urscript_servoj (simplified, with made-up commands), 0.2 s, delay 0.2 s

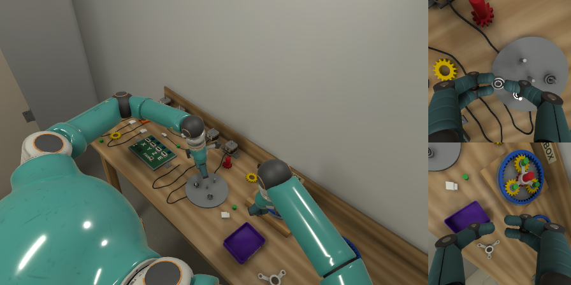R joints 105 91 -56 131 90 -88 101, 463 -250 144, 33 -1 -94, 79 -55 28, 14, tips 0 -16 129, 12 15 130, -12 15 130. L joints 100 48 -60 111 -105 94 -38, 495 47 38, 19 -8 -98, -51 -86 -2, 14, tips 0 15 128, 12 -15 130, -12 -16 130. Torso joints 365. Base. Camera 11 -365 782, 58 45 -68, 67 -73 9
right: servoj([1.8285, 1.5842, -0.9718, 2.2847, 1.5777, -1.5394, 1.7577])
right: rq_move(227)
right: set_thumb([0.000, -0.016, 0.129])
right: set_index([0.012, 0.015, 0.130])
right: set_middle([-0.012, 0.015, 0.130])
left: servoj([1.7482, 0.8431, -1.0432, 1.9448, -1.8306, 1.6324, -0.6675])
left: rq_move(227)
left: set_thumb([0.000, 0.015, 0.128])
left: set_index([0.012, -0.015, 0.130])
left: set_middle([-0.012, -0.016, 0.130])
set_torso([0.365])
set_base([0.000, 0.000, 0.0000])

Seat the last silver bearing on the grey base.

right: servoj([1.8279, 1.5847, -0.9719, 2.2845, 1.5776, -1.5380, 1.7570])
left: servoj([1.8495, 0.6416, -1.0759, 1.6388, -1.6998, 1.7299, -0.7362])
left: rq_move(255)
left: set_thumb([0.000, 0.009, 0.125])
left: set_index([0.012, -0.010, 0.128])
left: set_middle([-0.012, -0.011, 0.128])
set_base([0.000, 0.000, 0.0001])
